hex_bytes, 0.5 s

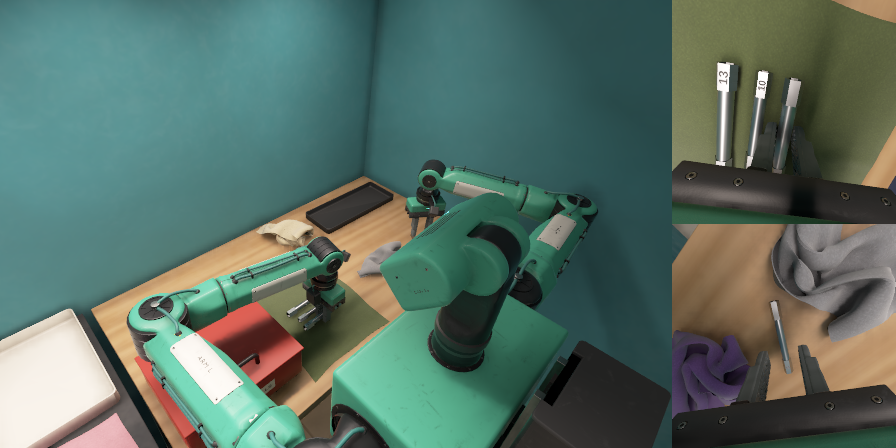R 297 774 986, 0 100 0, -99 0 -17, 33. L -6 825 684, 0 100 0, 70 0 -72, 18. Base. Camera 841, 2 61 79, 100 -3 0

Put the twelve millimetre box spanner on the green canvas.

7FD7F780780B8077FAB417FB75C8137FA7FC801B2E800800800
